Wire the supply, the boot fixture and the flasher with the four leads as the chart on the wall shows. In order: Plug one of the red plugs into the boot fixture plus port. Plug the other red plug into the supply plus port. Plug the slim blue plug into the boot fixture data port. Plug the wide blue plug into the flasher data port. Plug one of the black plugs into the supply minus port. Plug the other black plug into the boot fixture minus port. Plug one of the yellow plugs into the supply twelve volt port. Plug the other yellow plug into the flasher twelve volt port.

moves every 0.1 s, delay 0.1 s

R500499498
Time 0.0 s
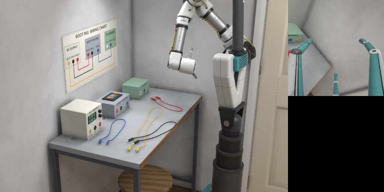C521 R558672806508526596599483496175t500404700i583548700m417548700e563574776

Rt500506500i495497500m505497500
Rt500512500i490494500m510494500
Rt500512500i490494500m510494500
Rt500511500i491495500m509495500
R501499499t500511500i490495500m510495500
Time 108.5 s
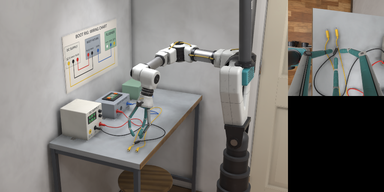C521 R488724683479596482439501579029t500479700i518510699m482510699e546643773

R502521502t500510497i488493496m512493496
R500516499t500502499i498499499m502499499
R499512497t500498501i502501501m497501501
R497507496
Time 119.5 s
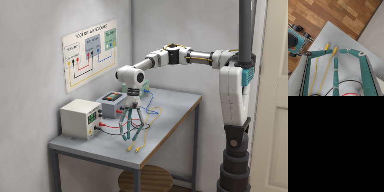C521 R478720666492596474406501535028t500479700i518510699m483510699e535644758

hold
hold
hold
R498510502500497501500
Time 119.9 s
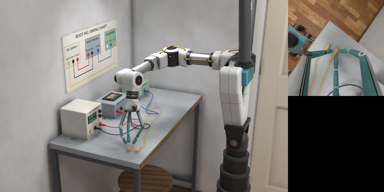C521 R478723665493596474406502533028t500479700i518510699m483510699e535645756

R497519503500494501500t500502500i499499500m501499501
R497524503500494501500t500505499i494496499m505497499
R498521501t500502500i499499500m501500500
R499517499
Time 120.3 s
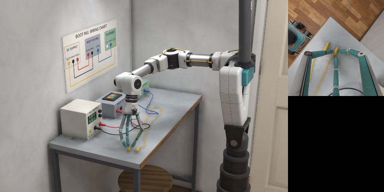C521 R477729666493596473404501528021t500483699i514508699m485508699e535648757

R500513499m498501501
R501509499
Rt500503500i498499500m499501502
Rt500505500i496498500m499500503
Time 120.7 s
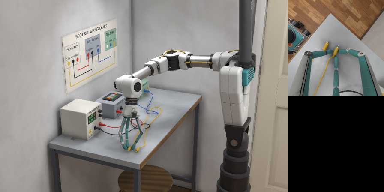C521 R477731667493596473404501527021t500482700i516509699m488508697e535650756

Rt500505500
Rt500505500i496498500m499499503
Rt500505500i496498500m499499502
Rt500501500i496497500m500498502
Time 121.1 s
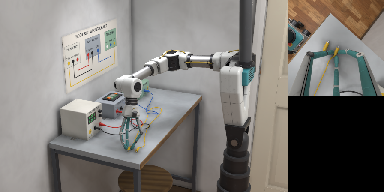C521 R477731667493596473404501527013t500486700i512507700m491507697e535651756

Ri501500500
Rt500502499i498498499m497500501
Rt500510497i490493496m505496499
Rt500517494i480488491m513491494
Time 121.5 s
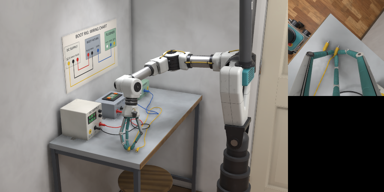C521 R477731667493596473404501527012t500487699i511507700m492506697e535651756

R500504498t500521492i477486489m518487492
R500499498t500519493i483486491
R500491498i486485493m517487492
R500475498i487485493
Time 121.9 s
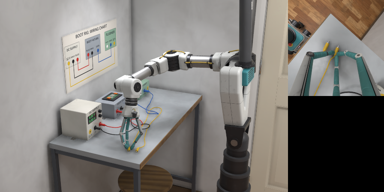C521 R477732666494596473404501527005t500488698i504506697m494506697e535651756

R501460498t500517495i490487495m512489494
R501464499t500513496i489490495m509492496
R501478499
Rt500514495i488490494
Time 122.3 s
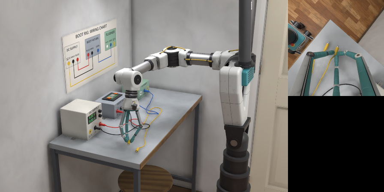C521 R477721666493596473404501527005t500488699i504506698m494506697e535646757

Rm510492495
hold
hold
R497499503498510503500e505496508
R492498506496520506500
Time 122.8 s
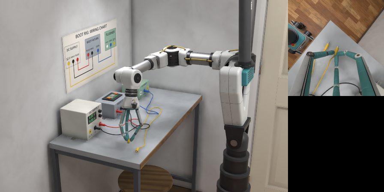C521 R477720666493596473404501527006t500488699i504506698m494506697e535645757

R489497510495529508500
R488497510495531508500
R488498510495532508500
R487498509495533507500
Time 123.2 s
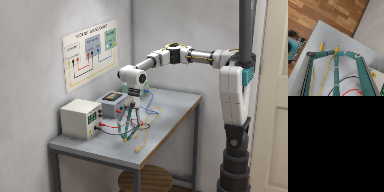C521 R473720669479594472415496552006t500488699i504506698m494506697e538642762

R487497508495533507500
R486498508496533506500t500516494i486489493m513490494
R486498508496533505500t500518494i484487492m515489493
R485498508496534504500t500514495i489490494m510492495
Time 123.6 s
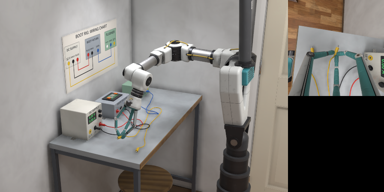C521 R467719673462590478440494580005t500488699i504506698m494506697e539639764

R485498508496534502500
R484499508496534501500
R483499508496534499500
R482500507496533497500
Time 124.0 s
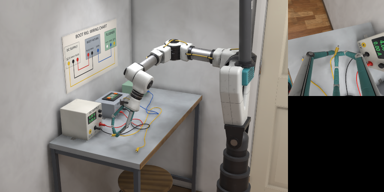C521 R461719677454588491475497597006t500488699i504506698m494506697e537637760

R482500508496533494500
R481501508496532492500
R478501510496532491500
R475503511496532490500
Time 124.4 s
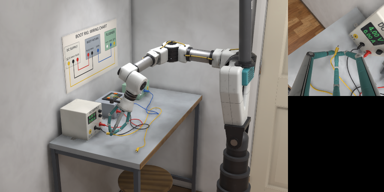C521 R455719681458590503513502599006t500488699i504506698m494506697e533638753

R470505514496529491500
R467507515496526492500
R469507515497518495500
R474506512498511497500
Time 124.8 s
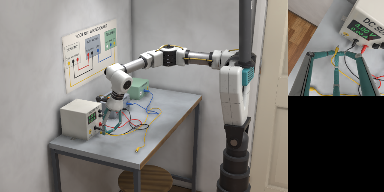C521 R447721686471595511546504589006t500488699i504506698m494506697e528641743

R483504508
hold
hold
hold
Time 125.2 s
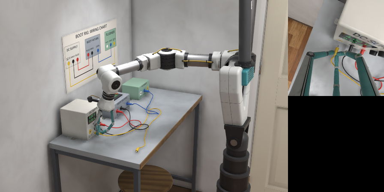C521 R440723690475596512554504584006t500488699i504506698m494506697e527643738

hold
R495497500498504498500
R490496501496508496500
R488496502496508496500
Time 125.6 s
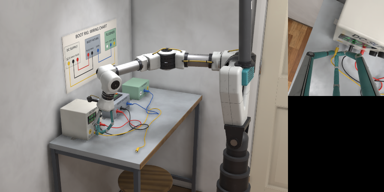C521 R439723690476596512556504583006t500488699i504506698m494506697e527643738

R491498502
R494498501
R495498502
R495499501
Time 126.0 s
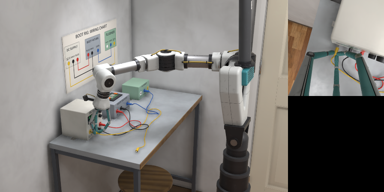C521 R436723691479597510561505579006t500488699i504506698m494506697e526644733

R495499501
R496499501
Rt500515495i488488494m514489494
Rt500517494i486486492m517488492
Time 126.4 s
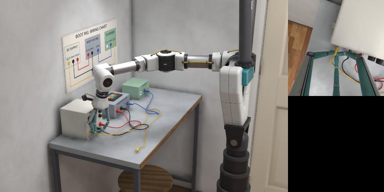C521 R435723691479597510561505579006t500489699i503507698m493506697e525644732

Rt500519493i484485491m519487491
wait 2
R499499503502500503500
R499500504503500506500
R498500505503500507500
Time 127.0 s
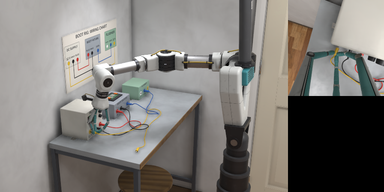C521 R435723691478597510560505580005t500489699i503506697m493506697e525644732

R497500505503500507500
hold
hold
hold
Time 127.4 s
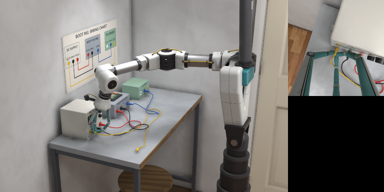C521 R435723692472595512559507580005t500489699i502506697m493506697e526643736

R497499504501501501500
hold
hold
hold
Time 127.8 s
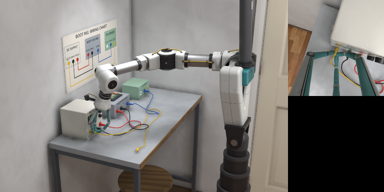C521 R435722692472595513560507580005t500489699i502506697m493506697e526643736

R496500505502501503500i486485492m520488491
R496500506503501505500
R495500507
R493499507
R492499508
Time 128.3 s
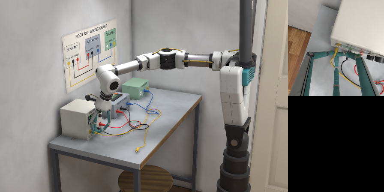C521 R435723692469594514560507580005t500489699i502506697m493506697e526643737

R492500508
R494500506t500519493i484486491m519486491
hold
R497500503
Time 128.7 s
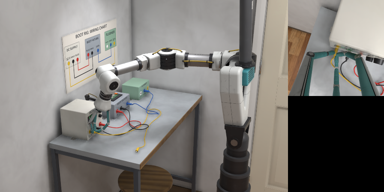C521 R433722693469594515560508580006t500489698i501506697m492507698e526643736

R500501500t500514495i490488493m517489492
R502501498
R504501496t500511497i492490495m513491495
R504501496t500504499i497497499m504497499
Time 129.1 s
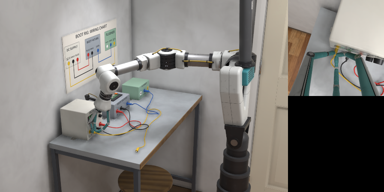C521 R433722693468594515560508580006t500490698i501507697m491507698e526643736

R504501496t500499500i499500500m499500500
Ri500501499m498501500
Rt500498499i500501499m497501500
Rt500498500i501501499m497501500
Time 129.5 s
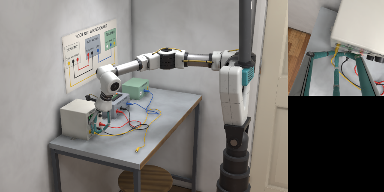C521 R434723692468593515560508580008t500489698i502508698m491508698e526643737

Rt500495500i506503500m494502500
Rt500494502i511503502m493502501
Ri511501502
Ri508500502m499500501
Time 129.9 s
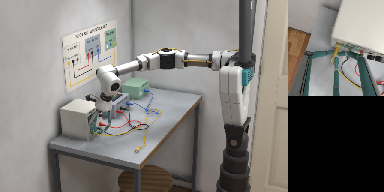C521 R434723692468593515560507580019t500484698i508510698m485510699e526643737

R501498499t500498500i505500501m499500500
R503497498t500498500i505501500
R505497497i505500500m499500500
R505497497
